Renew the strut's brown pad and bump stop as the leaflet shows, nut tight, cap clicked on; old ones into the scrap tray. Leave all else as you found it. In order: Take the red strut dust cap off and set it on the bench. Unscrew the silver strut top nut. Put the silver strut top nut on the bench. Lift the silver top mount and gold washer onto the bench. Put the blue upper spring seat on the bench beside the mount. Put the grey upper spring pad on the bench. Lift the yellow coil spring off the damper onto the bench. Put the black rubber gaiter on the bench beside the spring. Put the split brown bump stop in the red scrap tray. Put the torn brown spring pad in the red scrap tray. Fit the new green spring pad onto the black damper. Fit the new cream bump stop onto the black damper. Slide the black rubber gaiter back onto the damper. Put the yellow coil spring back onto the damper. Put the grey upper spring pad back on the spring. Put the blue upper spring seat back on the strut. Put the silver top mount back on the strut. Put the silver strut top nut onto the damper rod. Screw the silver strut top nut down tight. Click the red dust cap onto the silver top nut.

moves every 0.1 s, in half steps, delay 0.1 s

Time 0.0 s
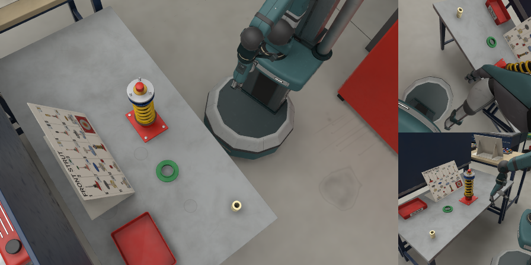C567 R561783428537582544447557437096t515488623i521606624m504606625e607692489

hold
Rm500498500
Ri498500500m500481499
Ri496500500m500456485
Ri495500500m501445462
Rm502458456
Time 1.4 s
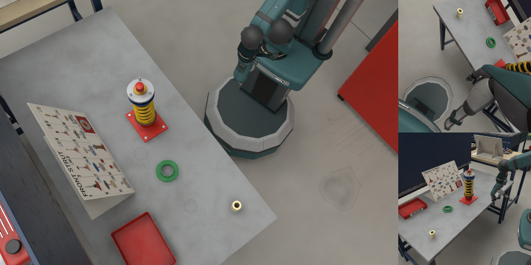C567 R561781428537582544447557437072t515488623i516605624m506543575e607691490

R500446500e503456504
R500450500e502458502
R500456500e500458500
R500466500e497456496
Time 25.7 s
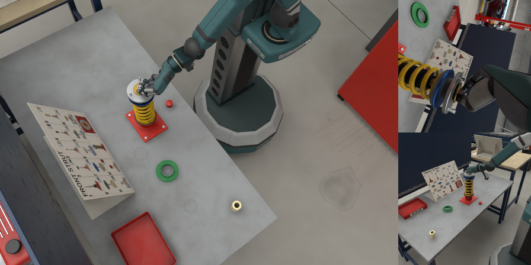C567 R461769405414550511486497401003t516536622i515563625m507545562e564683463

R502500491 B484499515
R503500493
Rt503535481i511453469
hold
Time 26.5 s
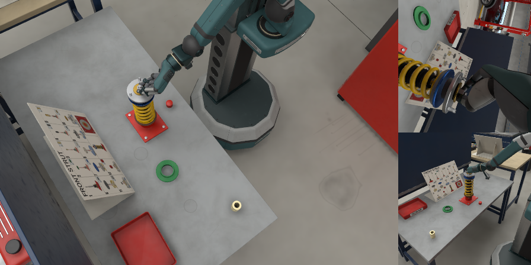C567 R461769405414550508489497401002t516536622i515563625m507545562e561682469

B469499528
R502500498 B460499534
B464499530
Rt502534482i511452468 B478500518
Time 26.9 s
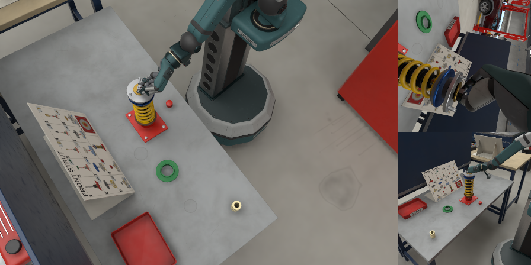C567 R460769406413550501497497400002t517538621i515565626m507545562e557682475

B487500510
Rt501531483i511450467 B482500515
B468499529
B461499536
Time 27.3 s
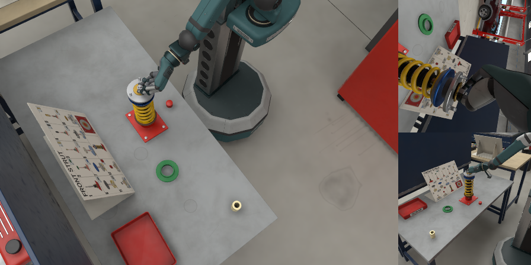C567 R460769406413550497502497400001t517538622i515565625m507545562e553682481

B465499531
B480500518
Rt500530484i511449466 B487500511
B481500517
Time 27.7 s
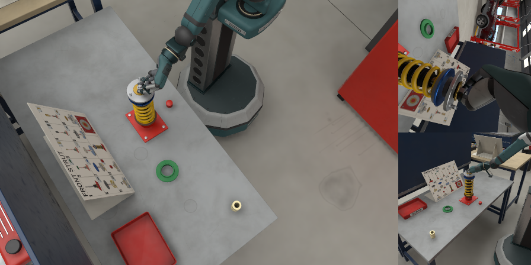C567 R460769406414550490510497401001t517539621i515566626m507545562e546682488

B468499530
B461499536
B467499530
B481500517
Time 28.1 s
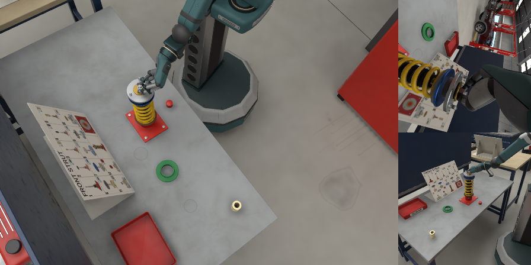C567 R460769406415550483518497402001t516538621i515565625m507545562e540682494

R502500498
hold
hold
hold
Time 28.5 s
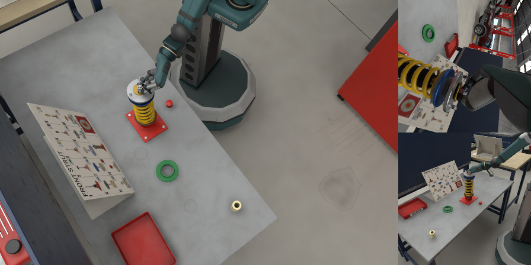C567 R460769406415550482519497402002t516538622i515565625m507545562e537682496

B497500503
B486500512
R498500502 B472499526
R498500502t501533482i510451467 B462499535
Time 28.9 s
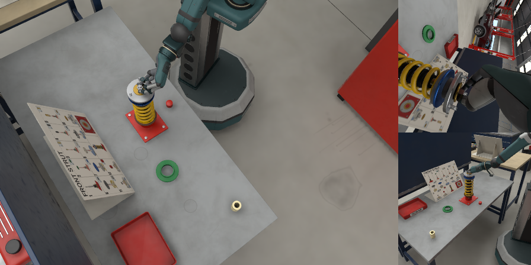C567 R460769406416550480521497402002t515537622i515564625m507545562e536682497

B463499533
B475500522
B486500512
R500500502 B484500514
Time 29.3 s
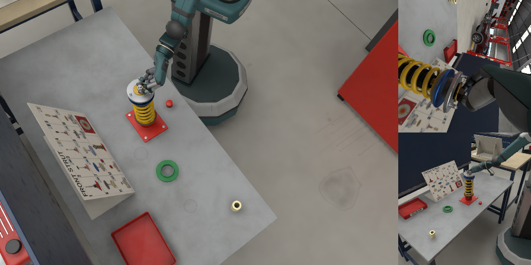C567 R460769406418550473530496405002t514537622i516564625m507545562e528682504

B471499526
B462499535
B463499533
B476499521
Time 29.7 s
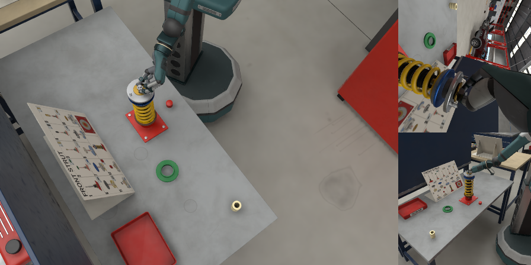C567 R460769406420550467537496407002t514538622i516565625m507545562e521683508

B487500512
Rt502532483i510450467 B483500515
B470499527
B461499536
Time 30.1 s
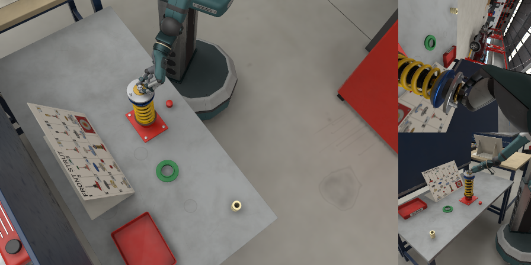C567 R460770406422550463541497409002t514537622i516564624m507545562e515683511

R499498504 B465499532
B478499520
R496500503
hold
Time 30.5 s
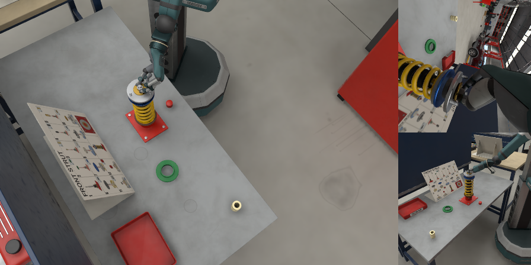C567 R460769406425550457548496413002t514538622i516565625m507545562e506682516

hold
hold
hold
R500500500500500500500t502524489i507462481
R498496500t501507498i502488497
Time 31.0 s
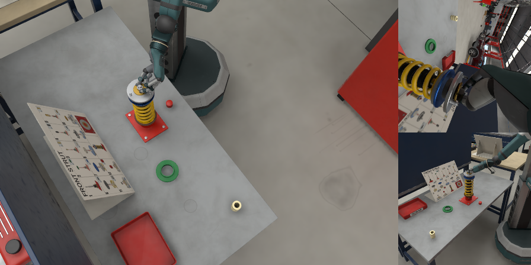C567 R460770406425550457548497412002t514538622i516564625m507545562e506683515

R498484502t500499500i500502500
R498470502t500498499i500504500
R498462502499502496500t499495500i500506500m500500501
R501470504500504490500t500489501i500507500m500499505
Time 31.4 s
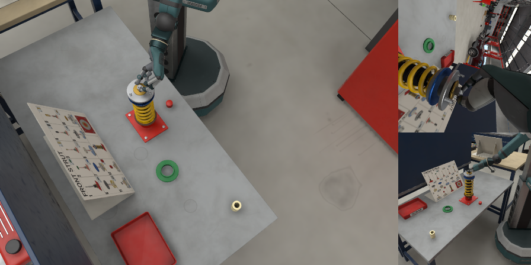C567 R460766406425550457548496412005t514535622i516567625m507545562e507682517

R503484504499508482500i499502500m500498507
R503492504499512474500t501493501m500499509
R505496503498514470500t501496501
R505498503498516468500m499501504
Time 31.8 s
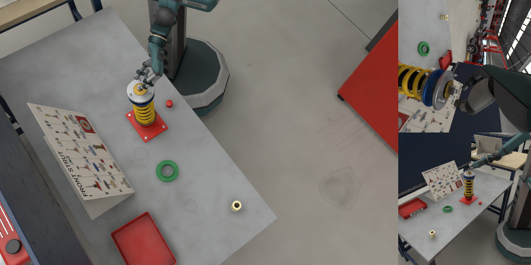C567 R461763407430560461541489409017t515525624i515570625m507543571e508680520

R505500505498516466500
R505500505498518466500m500500502
R505498505498518468500
R503498504498518468500m500500501
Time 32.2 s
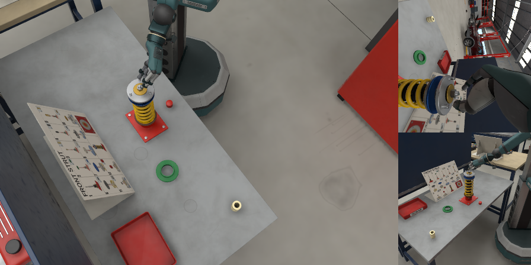C567 R462763408442575468526479406018t515523624i515570625m506543574e508680521

R503498506498518468500
R505500505498520468500
R505500505498520470500
R503500506498520470500
